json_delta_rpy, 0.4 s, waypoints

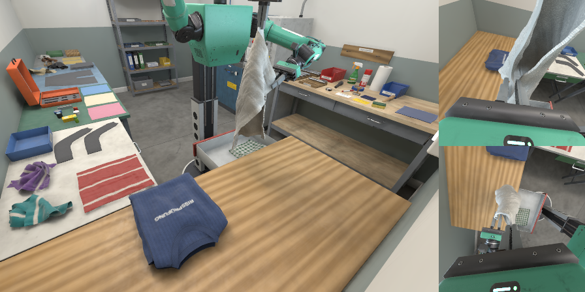R 517 -139 1501, -1 -1 -100, -93 -37 1, 3. L 573 -90 1285, -1 -87 -50, -100 1 1, 15. Base. Camera 1130 -772 1555, -66 49 -58, 58 81 3

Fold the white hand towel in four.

{"right": {"position": {"x": 0.1, "y": -0.2, "z": 0.2}, "rotation": {"roll": 0.0, "pitch": 0.0, "yaw": 0.1}, "grip": 0.01}, "left": {"position": {"x": 3.9, "y": 0.4, "z": 0.2}, "rotation": {"roll": 0.0, "pitch": 0.1, "yaw": 0.0}, "grip": 0.05}}
